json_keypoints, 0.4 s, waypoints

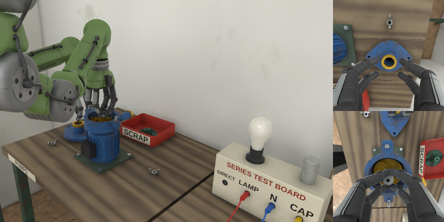R 445 -1 177, 1 0 -100, 100 -4 1, 0, tips 19 -2 143, 18 8 147, -18 6 145, -18 -5 145. L 483 197 97, 0 0 -100, 4 100 0, 46, tips 19 31 147, 18 -31 147, -18 -31 147, -18 31 146. Base. Camera -141 -732 576, 73 57 -39, 63 -78 4
{"right": {"points": [444.1, -0.3, 297.3, 434.9, -0.4, 177.3, 454.9, -1.2, 177.4], "thumb": [19.3, -1.9, 142.6], "index": [18.4, 7.9, 146.8], "middle": [-18.4, 6.1, 145.4], "ring": [-18.4, -4.7, 145.0]}, "left": {"points": [482.7, 197.4, 217.0, 484.5, 230.4, 97.0, 481.6, 164.6, 97.0], "thumb": [18.7, 31.3, 147.0], "index": [18.4, -30.6, 146.8], "middle": [-18.4, -30.6, 146.9], "ring": [-18.4, 31.0, 146.5]}, "base": [0.0, 0.0, 0.000]}

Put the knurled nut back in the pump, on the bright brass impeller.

{"right": {"points": [443.7, -0.6, 297.7, 431.8, -14.7, 177.7, 456.9, 13.4, 177.8], "thumb": [18.4, -17.0, 146.7], "index": [18.4, 16.9, 146.6], "middle": [-18.4, 17.4, 146.8], "ring": [-18.4, -17.3, 146.4]}, "left": {"points": [482.7, 197.5, 216.8, 484.5, 230.6, 96.8, 481.6, 164.7, 96.7], "thumb": [18.7, 31.4, 147.0], "middle": [-18.4, -31.1, 146.8], "ring": [-18.4, 30.9, 146.8]}, "base": [0.1, 0.0, 0.000]}
